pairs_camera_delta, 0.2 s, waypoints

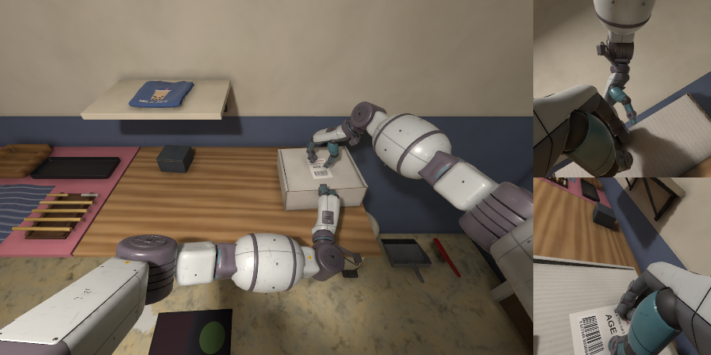R 211 -66 944, -2 72 69, -82 -41 40, 36, tips 22 30 153, 30 86 155, 6 86 154. L 208 78 851, 9 -20 98, -6 98 21, 14, tips 21 -41 153, 30 -76 155, 5 -75 154. Base. Head 0 43. Camera 1504, 0 -73 -68

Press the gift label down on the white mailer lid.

R: position x=+0 y=+2 z=+2 grip=+1 thumb thumb_x=+0 thumb_y=-1 thumb_z=+0 index index_x=+0 index_y=+0 index_z=+0 middle middle_x=+0 middle_y=+0 middle_z=+0 | L: position x=+0 y=+0 z=+0 thumb thumb_x=+0 thumb_y=+0 thumb_z=+0 index index_x=+0 index_y=+0 index_z=+0 middle middle_x=+0 middle_y=-1 middle_z=+0 | head pan=-0.1 tilt=+0.0
